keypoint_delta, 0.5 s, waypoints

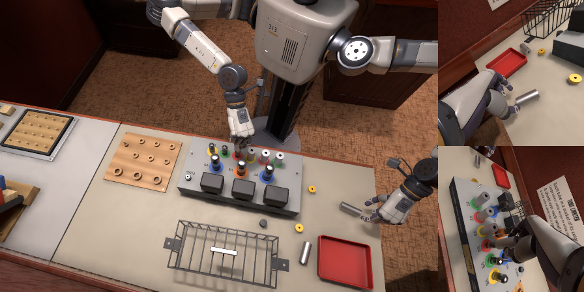R 39 686 384, -22 97 -14, 46 -2 -89, 12, tips 14 29 124, 16 66 125, 6 45 63, -10 42 56, -22 42 51. L 465 801 172, -23 97 13, 49 0 87, 24, tips 15 -20 124, 15 -74 125, 6 -44 74, -10 -40 66, -22 -39 60. Base. Camera 854, -4 88 47, 100 4 0

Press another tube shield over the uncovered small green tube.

R499559503508501486497501507t501510497i501490497m500500500r500500500l501499500 L492542505498499497503499505t500499500i500501500m500500501r500499500l500500499 B500500500
